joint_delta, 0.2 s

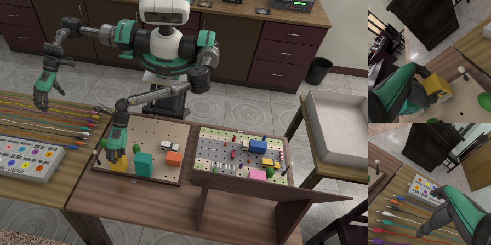R joints 85 97 -64 119 77 -68 35, 460 -422 1024, 1 0 -100, 98 -17 1, 96, tips 15 -12 123, 21 106 124, 4 106 125, -13 107 122, -28 104 102. L joints 106 3 -105 69 66 -66 76, 616 -89 926, 1 0 -100, -100 0 -1, 42, tips 15 -18 124, 24 -75 125, 7 -75 125, -10 -40 66, -21 -39 60. Torso joints 226. Base. Camera 1167 257 1790, -68 -8 -73, -18 98 5

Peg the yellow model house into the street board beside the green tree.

Rt500500500i500500500r500500500l500500500 L500500500500500500500498t500500500i500502500m500504500r500500500l499500500 B500500500
